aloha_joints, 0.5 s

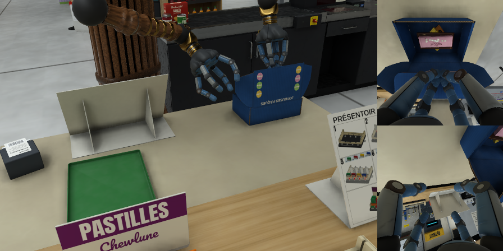R joints 38 85 -121 127 14 -80 81, 680 -92 213, 78 3 -63, 54 48 69, 99, tips 0 -60 179, 60 0 179, 0 59 179, -60 0 179. L joints 48 98 -113 111 74 -50 -2, 716 200 226, 31 -15 -94, -29 92 -24, 3, tips 0 13 180, 10 1 181, 0 -10 180, -10 1 181. Torso joints 440. Base. Camera 1477 -1027 735, -64 59 -49, 70 72 -5
[0.846, 1.713, -1.973, 1.935, 1.298, -0.869, -0.027, 0.02, 0.000, 0.013, 0.180, 0.010, 0.001, 0.181, 0.000, -0.010, 0.180, -0.010, 0.001, 0.181, 0.655, 1.475, -2.109, 2.215, 0.236, -1.393, 1.415, 0.51, 0.000, -0.060, 0.179, 0.060, 0.000, 0.179, 0.000, 0.059, 0.179, -0.060, 0.000, 0.179, 0.440, 0.000, 0.000, 0.000]

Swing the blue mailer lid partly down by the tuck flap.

[0.876, 1.724, -1.968, 1.971, 1.293, -0.872, -0.021, 0.05, 0.000, 0.023, 0.180, 0.019, 0.002, 0.180, 0.000, -0.020, 0.180, -0.019, 0.002, 0.180, 0.654, 1.475, -2.109, 2.215, 0.235, -1.394, 1.415, 0.51, 0.000, -0.059, 0.179, 0.059, 0.000, 0.179, 0.000, 0.059, 0.179, -0.060, 0.000, 0.179, 0.440, 0.000, 0.000, 0.000]
